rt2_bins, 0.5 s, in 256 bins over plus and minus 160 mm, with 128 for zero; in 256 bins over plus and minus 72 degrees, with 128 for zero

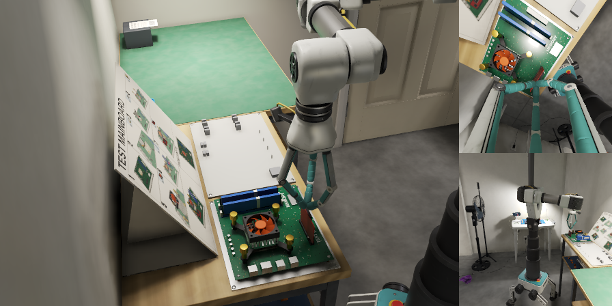R 331 189 98, 0 0 -100, -82 -57 0, 0, tips 0 -5 199, 6 3 199, -5 4 200. Camera 211 796 681, 33 -73 -60, -92 -38 -6

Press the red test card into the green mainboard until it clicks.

0 129 99 171 128 128 128 121 128 91 129 159 146 129 96 146 129
